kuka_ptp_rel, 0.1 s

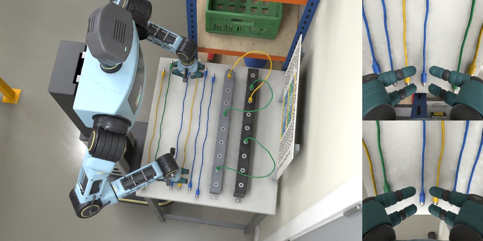R joints -28 34 -22 126 17 -84 35, 233 -205 30, 1 3 -100, 100 2 1, 20, tips 19 -18 109, 19 18 109, -19 18 109, -19 -18 109. L joints -35 25 -7 126 16 -85 20, 237 250 30, 1 -1 -100, -100 0 -1, 20, tips 19 18 109, 19 -18 109, -19 -18 109, -19 18 109. Torso joints 881. Base. Camera 406 -585 1849, -9 32 -94, 99 14 -4

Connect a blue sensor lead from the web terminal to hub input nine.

R: PTP_REL {A1 -0.05, A2 0.04, A3 -0.16, A4 -0.06, A5 -0.22, A6 0.07, A7 -0.04}
R: GRIP(20.5)
L: PTP_REL {A1 -0.03, A2 -0.01, A3 -0.02, A4 -0.10, A5 -0.03, A6 0.12, A7 -0.01}
L: GRIP(19.6)
